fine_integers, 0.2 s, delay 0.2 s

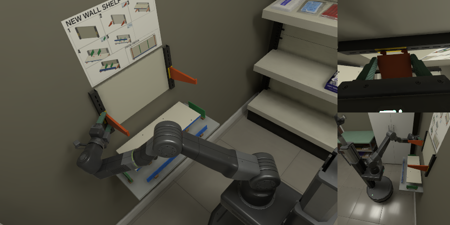R 696 312 1075, 62 -78 -1, 1 0 100, 75. Base. Camera -109 535 1858, 56 -41 -72, -68 -72 -13
69600,31183,107452,15143,5330,5189,7452,0,0,0

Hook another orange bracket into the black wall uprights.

70657,31226,107286,15125,5353,5187,6462,12,-4,0
